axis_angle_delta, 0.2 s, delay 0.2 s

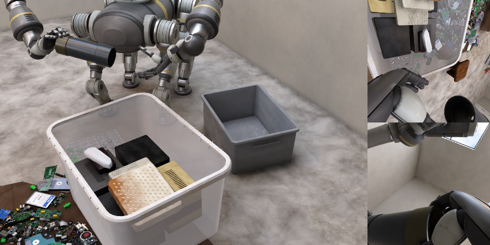R 540 -49 562, 38 91 -15, 3 15 99, 62, tips 12 3 105, 17 77 105, 3 78 105, -10 78 102, -23 74 92. L 535 227 521, 3 -99 15, -20 15 97, 81, tips 13 10 103, 18 -89 104, 4 -90 105, -11 -90 102, -23 -87 86. Camera 1717 772 1151, -78 -26 -57, -29 96 -3

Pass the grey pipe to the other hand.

right position: -0.1 0.3 0.1; rotation: 0.63 -0.23 0.74 0.2; gripper: 4.7; thumb: 0.2 4.0 -0.8; index: 0.0 -2.3 -0.2; middle: 0.0 -1.1 -0.1; ring: 0.0 -0.7 0.1; little: 0.0 0.0 0.0
left position: 0.0 0.0 0.0; thumb: 0.0 0.0 0.0; index: 0.0 0.0 0.0; middle: 0.0 0.0 0.0; ring: 0.1 0.0 0.0; little: 0.0 0.0 0.0
